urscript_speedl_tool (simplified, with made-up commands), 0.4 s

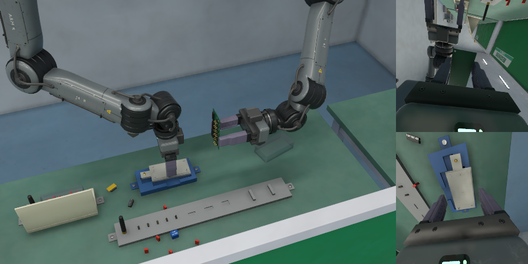R -96 907 799, -1 100 1, -26 -1 97, 76. L 49 769 774, -95 0 -31, 31 0 -95, 49. Base. Camera 969, -1 70 71, 100 1 0

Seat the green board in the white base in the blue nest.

right: speedl(in_tool([-0.004, -0.001, 0.015, 0.00, 0.00, 0.00]), a=5)
right: rq_move(49)
left: speedl(in_tool([-0.001, 0.001, 0.001, 0.00, 0.00, 0.00]), a=5)
left: rq_move(132)
set_base([0.000, 0.000, 0.000])
